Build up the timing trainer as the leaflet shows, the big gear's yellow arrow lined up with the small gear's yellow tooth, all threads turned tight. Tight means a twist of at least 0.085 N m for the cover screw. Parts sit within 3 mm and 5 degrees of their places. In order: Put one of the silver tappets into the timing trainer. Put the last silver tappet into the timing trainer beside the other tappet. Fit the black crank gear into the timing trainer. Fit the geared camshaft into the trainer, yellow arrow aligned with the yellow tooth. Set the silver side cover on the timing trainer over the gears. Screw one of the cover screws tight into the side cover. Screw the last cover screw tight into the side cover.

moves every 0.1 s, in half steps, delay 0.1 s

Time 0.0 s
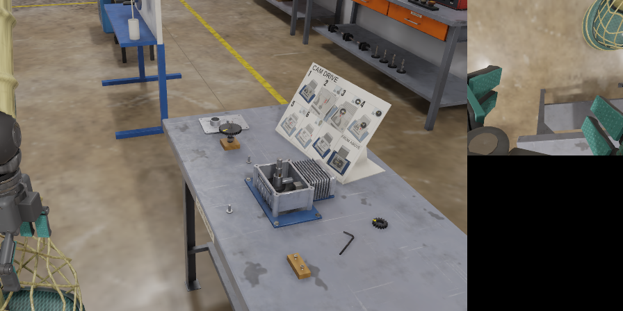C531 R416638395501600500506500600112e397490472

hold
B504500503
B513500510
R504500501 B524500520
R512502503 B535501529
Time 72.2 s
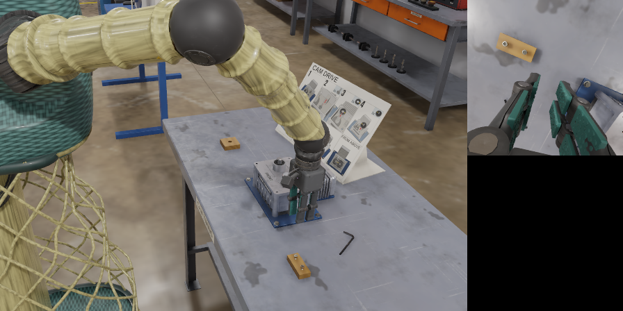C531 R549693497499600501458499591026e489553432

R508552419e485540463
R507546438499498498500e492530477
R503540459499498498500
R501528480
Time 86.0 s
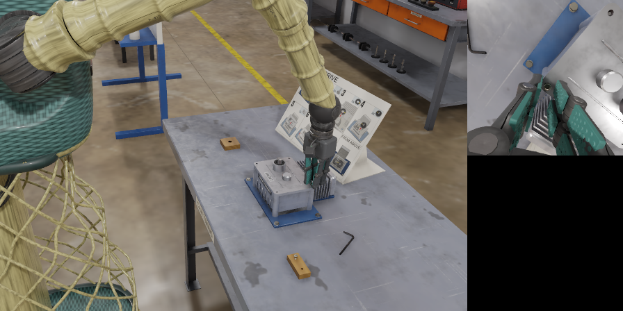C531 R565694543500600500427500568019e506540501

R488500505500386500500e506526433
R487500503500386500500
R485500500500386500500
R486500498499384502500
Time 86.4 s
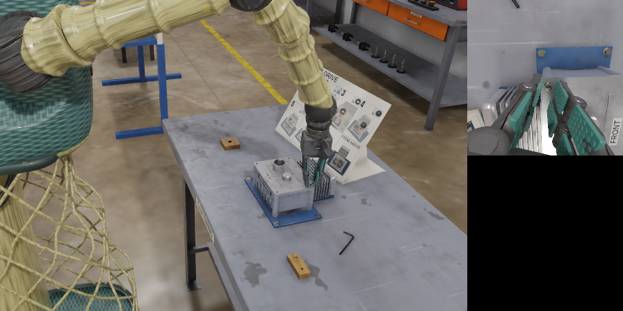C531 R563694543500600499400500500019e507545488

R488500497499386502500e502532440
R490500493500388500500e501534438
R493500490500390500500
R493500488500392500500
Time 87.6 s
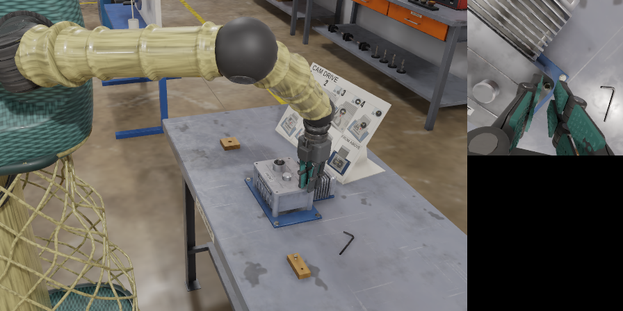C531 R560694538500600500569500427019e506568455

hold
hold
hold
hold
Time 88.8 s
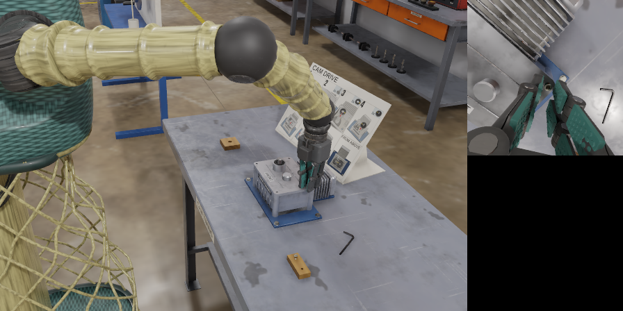C531 R560694538500600500569500428010e506568455

hold
R499498502500506500500
R497498503500534500500
R496500507502564501500
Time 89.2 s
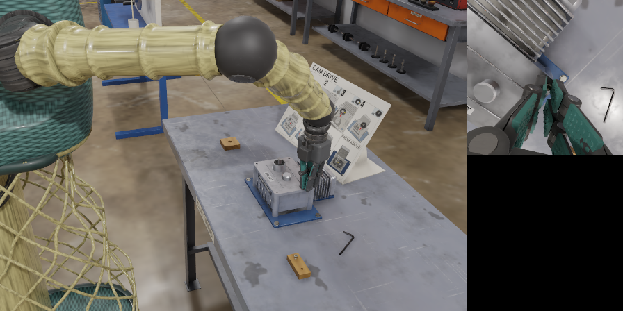C531 R560694538500600500565500424008e506568455

R495500511502586501500e506446552
R497500512500598500500e507428572
R498500514498602499500e506448562
R501500513500606500500e504466547
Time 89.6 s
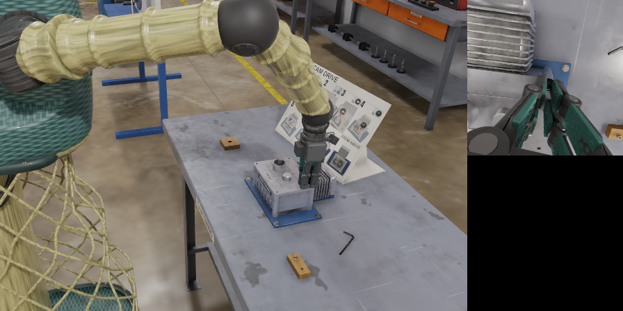C531 R559694540500600500505500400009e507559464

R503500511500606500500e502470544
R505500512500608500500e503472549
R507500510500612500500e501472548
R510500509500614500500e500472552
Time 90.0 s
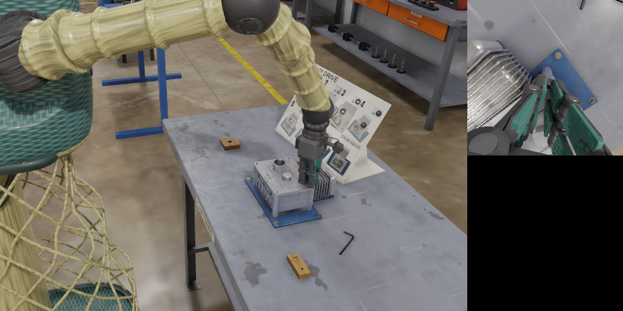C531 R560694542500600500431500428009e508552475

R511500505500612500500e500472554
R512500503498614499500e499472558
R512500501498616499500
R511500499498616499500
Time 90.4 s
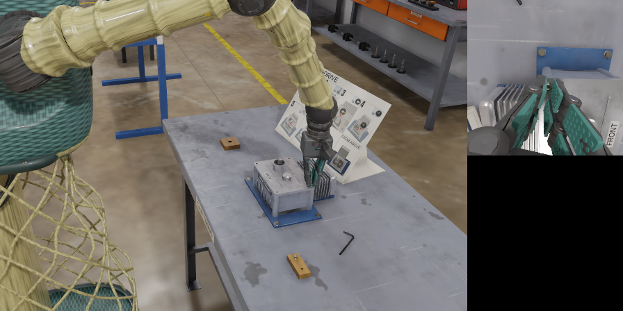C531 R563694543499600500400499505009e508546486

R510500494498618499500
R508500492498618499500
R507500490498618499500e493478564
R503500488498618499500e491480564
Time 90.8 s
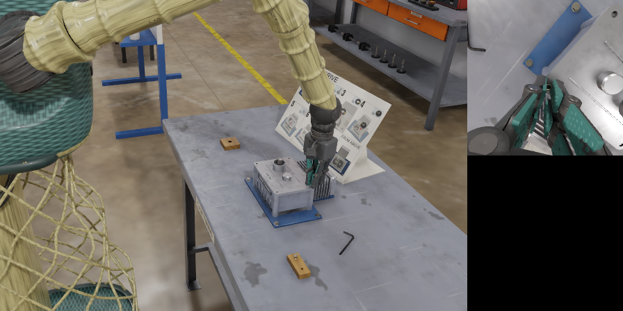C531 R566694542500600501441499581009e507541499

R501500488498616499500e490482566
R497500487498616501500e490484568
R495500488498616501500e488486567
R493500488498616501500e487490569
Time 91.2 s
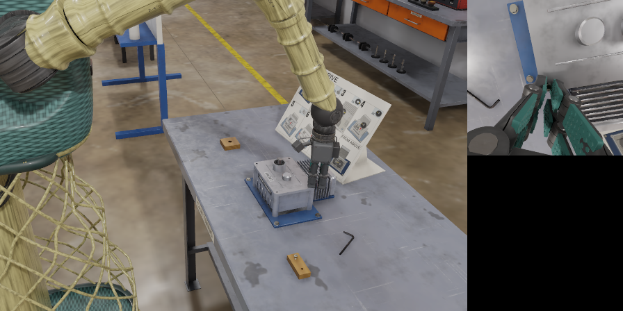C531 R566694539500600501526499597009e505537511

R491500489498616501500e485492569
R488500492498618501500e485494570
R487500494498616501500e484496572
R486498498498616501500e482498572
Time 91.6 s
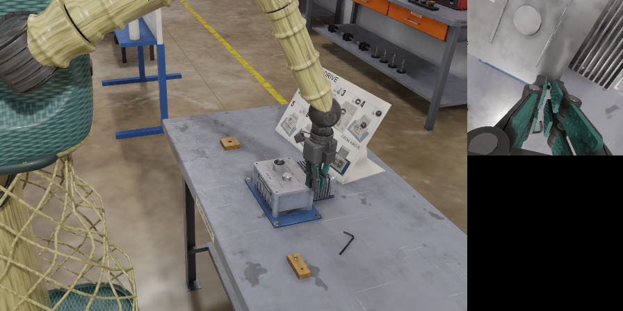C531 R564694537501600501591499541009e502535525

R485498500498616501500e482504574
R485500502499616502500
R486498504499616502500
R488498507498618501500
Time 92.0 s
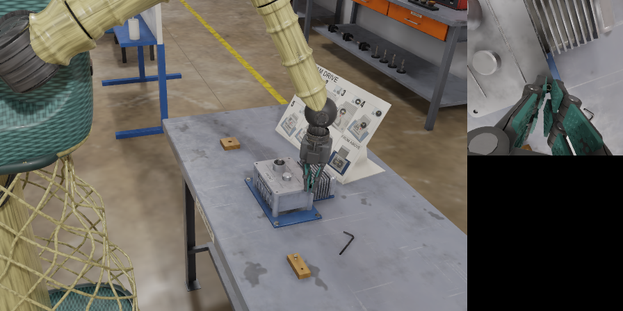C531 R562694537501600501590500456009e498535539

R491498510498612501500e478516571
R493498510500596500500e484514551
R496498507500570500500e487512540
R497498503500536500500
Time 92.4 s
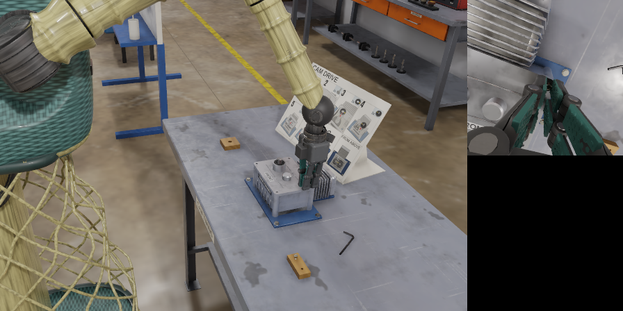C531 R560694539500600500533500406009e494538554

hold
hold
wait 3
R498498499
hold
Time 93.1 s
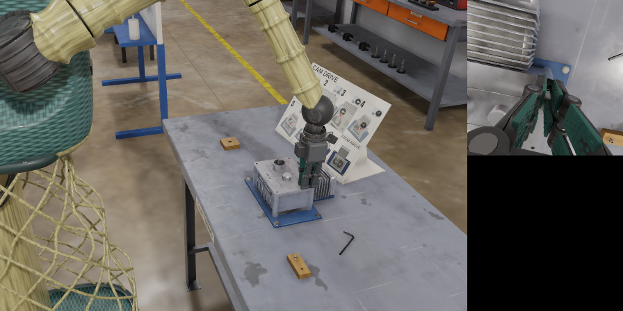C531 R560694539500600500524500403009e493539557

hold
R496496499500500500510
hold
hold
R500500500
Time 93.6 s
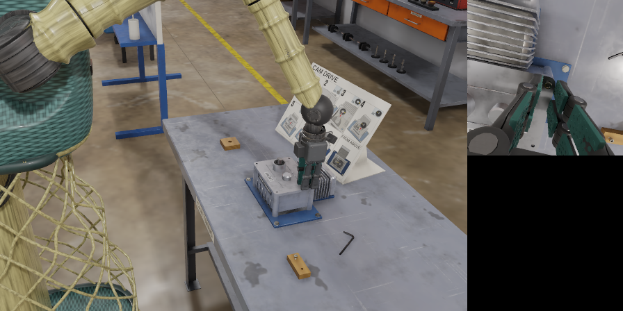C531 R559694539500600500524500403019e492538557

R502500499500488500500
R503500497500460500500
R504498495500430500500
R507498491500404500500
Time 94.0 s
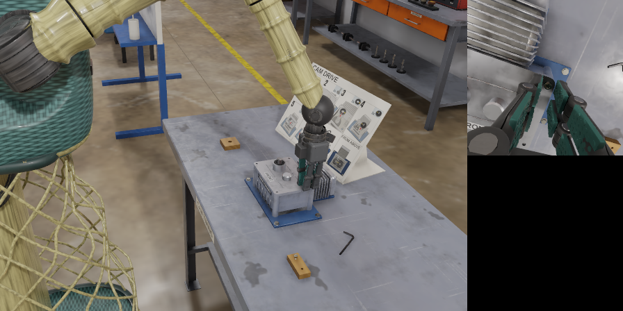C531 R560694539500600500543500410019e493538554

R509500490500392500500
R510500494500390500500
R511500497500388500500e521492425
R511500499502390501500
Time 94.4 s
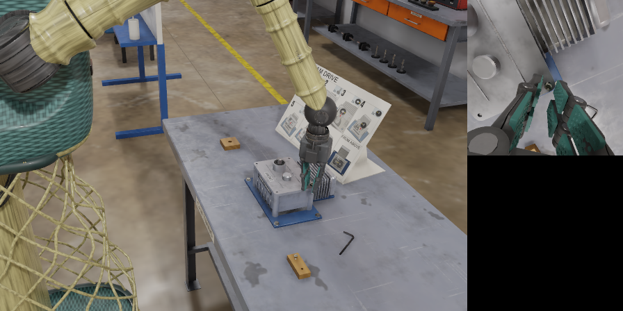C531 R562694537500600500595500468019e497535541

R511500499502388501500
R512498501500388500500
R512498508500388500500
R509500511500390500500
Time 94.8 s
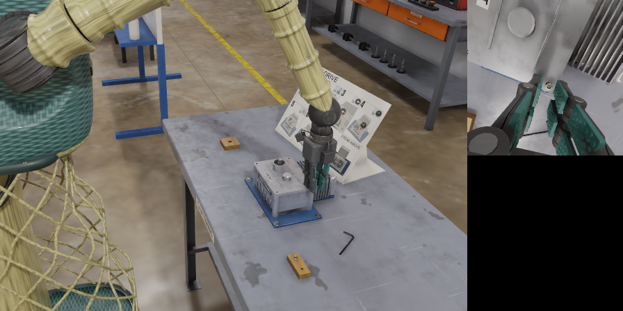C531 R565694537500600500586500550019e501535526

R506500510500390500500
R504500509500390500500e513512437
R503500513500388500500
R501500513500388500500
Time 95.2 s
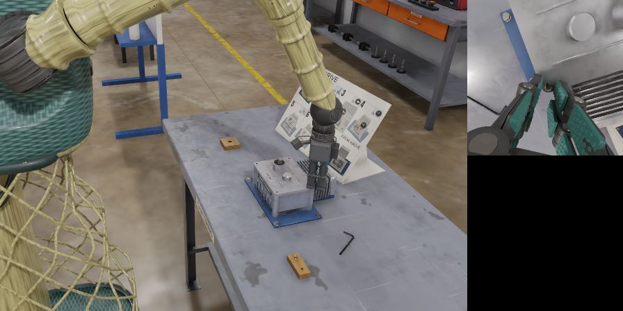C531 R566694539500600500520500598019e504536513

R496500513500388500500
R494498513500388500500
R493498510500390500500e509522436
R492500508500388500500
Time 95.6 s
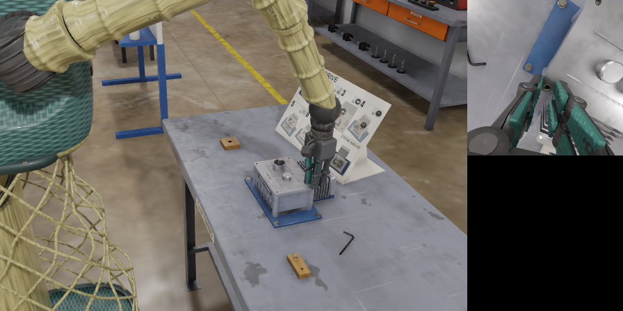C531 R565694542500600500440501580019e506540502

R490502506499390502500
R488500505499390502500
R486498504502390501500
R485500500502388501500e503530438
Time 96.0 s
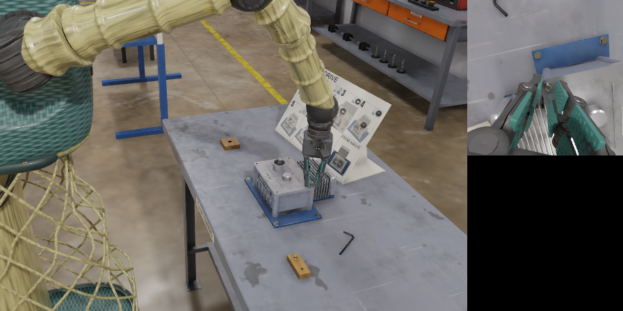C531 R563694543500600499400500509019e508545489

R487500496500388500500e502532440
R489500495500388500500e499530444
R491500493500390500500e498528448
R490502491500392500500
